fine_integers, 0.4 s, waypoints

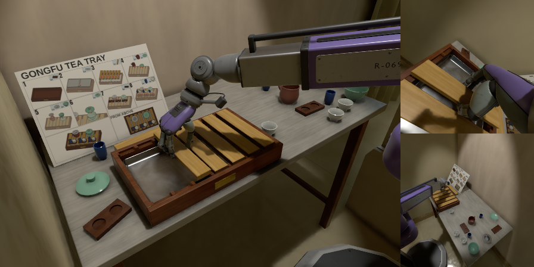R 570 384 83, -1 0 -100, 14 99 0, 39, tips 14 18 122, 24 72 123, 6 72 123, -8 29 64, -17 31 57. Base. Camera 55 735 575, 62 -53 -58, -66 -75 -3
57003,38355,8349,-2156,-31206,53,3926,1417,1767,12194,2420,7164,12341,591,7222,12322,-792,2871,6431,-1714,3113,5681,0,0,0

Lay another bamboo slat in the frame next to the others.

56975,38337,7022,-2164,-31199,62,2458,1514,3364,11891,2347,6371,12235,622,6343,12069,-816,2887,6272,-1651,3115,5750,-1,-4,0
